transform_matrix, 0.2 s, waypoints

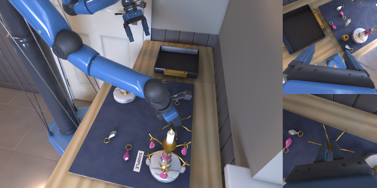R 669 -257 61, 40 23 -89, 51 -86 0, 20. L 428 144 197, 39 -32 -87, -63 -78 0, 94. Base. Camera 634 -731 668, -16 69 -71, 98 22 0
right matrix: 0.763 0.509 0.399 0.669 0.452 -0.861 0.234 -0.257 0.463 0.001 -0.886 0.061; gripper: 0.020
left matrix: 0.673 -0.628 0.390 0.428 -0.543 -0.778 -0.316 0.144 0.502 0.001 -0.865 0.197; gripper: 0.094
base: 0.000 0.000 0.000

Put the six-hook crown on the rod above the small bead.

right matrix: 0.690 0.668 0.277 0.647 0.593 -0.742 0.312 -0.249 0.414 -0.051 -0.909 0.084; gripper: 0.000
left matrix: 0.673 -0.628 0.391 0.428 -0.543 -0.778 -0.316 0.144 0.502 0.000 -0.865 0.197
